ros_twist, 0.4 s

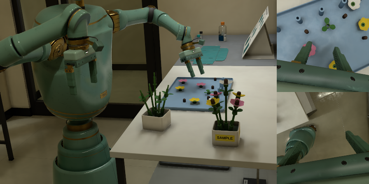R 361 -441 1083, 0 0 -100, 0 -100 0, 110. L 486 349 891, 38 -20 -90, -46 -89 1, 55. Base. Camera 1047 -1427 1457, -42 84 -33, 90 42 -8

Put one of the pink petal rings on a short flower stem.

right_twist: {linear: {x: 0.000, y: 0.000, z: 0.000}, angular: {x: 0.00, y: 0.00, z: 0.00}}
right_gripper: {position: 0.110}
left_twist: {linear: {x: 0.007, y: 0.083, z: -0.087}, angular: {x: -0.01, y: -0.04, z: 0.03}}
left_gripper: {position: 0.055}
cmd_vel: {linear: {x: 0.000, y: 0.000}, angular: {z: 0.000}}
